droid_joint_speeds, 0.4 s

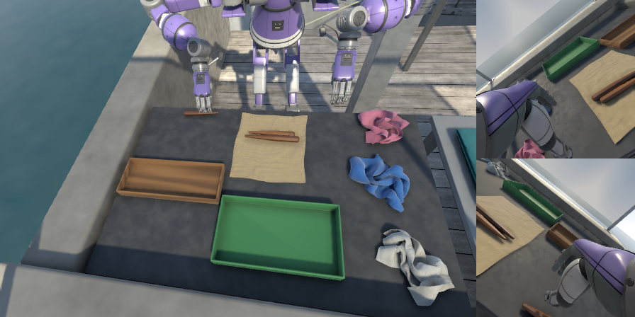R joints 121 86 -110 135 38 -53 67, 446 -286 890, 10 0 -100, 99 2 10, 39, tips 15 20 124, 21 74 125, 4 74 125, -12 75 122. L joints 120 65 -86 130 61 -76 64, 480 190 982, 0 0 -100, -100 8 0, 80, tips 15 1 125, 21 -95 126, 4 -94 125, -12 -95 121. Torso joints 391. Base. Camera 1169 -38 1647, -52 -12 -85, -7 99 -11

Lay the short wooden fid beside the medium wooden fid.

[-0.16, 0.41, 0.02, -0.31, 0.47, 0.46, -0.83, 0.59, 0.000, 0.000, 0.000, 0.000, 0.000, 0.000, 0.000, 0.000, 0.000, 0.000, 0.000, 0.000, 0.00, 0.00, 0.00, 0.00, 0.00, 0.00, 0.00, 0.16, 0.000, 0.000, 0.000, 0.000, 0.000, 0.000, 0.000, 0.000, 0.000, 0.000, 0.000, 0.000, 0.000, 0.000, 0.000, 0.000]
